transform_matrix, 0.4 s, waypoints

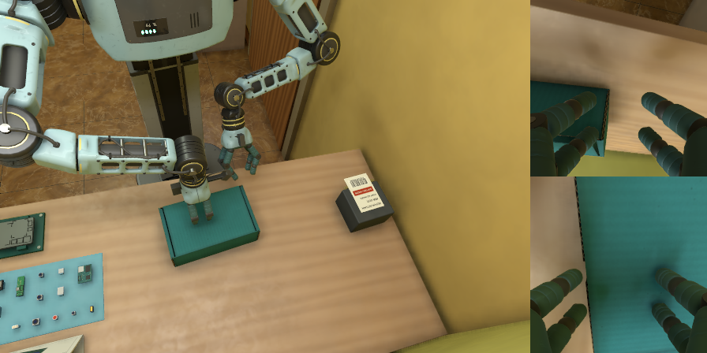R 398 -50 89, 4 0 -100, 100 -6 4, 64, tips 18 -40 131, 19 40 131, -19 40 131, -19 -39 131. L 327 104 68, 58 -4 -82, -2 100 -7, 39, tips 19 28 131, 19 -27 131, -19 -27 131, -19 27 131. Base. Camera 790 -126 915, -43 29 -86, 40 91 11
right matrix: 0.056 0.998 0.042 0.398 0.998 -0.056 -0.001 -0.050 0.002 0.042 -0.999 0.089; gripper: 0.064; thumb: 0.018 -0.040 0.131; index: 0.019 0.040 0.131; middle: -0.019 0.040 0.131; ring: -0.019 -0.039 0.131
left matrix: -0.816 -0.025 0.577 0.327 -0.058 0.997 -0.040 0.104 -0.575 -0.066 -0.816 0.068; gripper: 0.039; thumb: 0.019 0.028 0.131; index: 0.019 -0.027 0.131; middle: -0.019 -0.027 0.131; ring: -0.019 0.027 0.131
base: 0.000 0.000 0.000

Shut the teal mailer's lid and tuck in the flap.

right matrix: 0.056 0.998 0.015 0.397 0.998 -0.056 0.001 -0.050 0.002 0.015 -1.000 0.084; gripper: 0.063; thumb: 0.018 -0.040 0.132; index: 0.019 0.039 0.131; middle: -0.019 0.039 0.131
left matrix: -0.800 -0.090 0.593 0.332 -0.142 0.989 -0.041 0.125 -0.583 -0.117 -0.804 0.071; index: 0.019 -0.027 0.132; middle: -0.019 -0.028 0.132; ring: -0.019 0.028 0.132
